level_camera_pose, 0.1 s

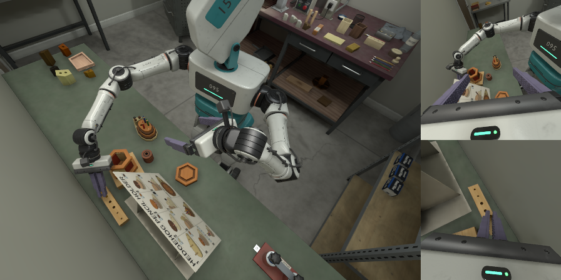R -398 866 267, 9 82 -56, -99 0 -16, 8. L -40 523 368, -59 60 54, 72 10 69, 128. Base. Camera 1789, 6 84 54, 100 -7 0
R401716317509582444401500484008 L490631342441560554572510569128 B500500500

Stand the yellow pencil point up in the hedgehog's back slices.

R401714317509582444401500484000
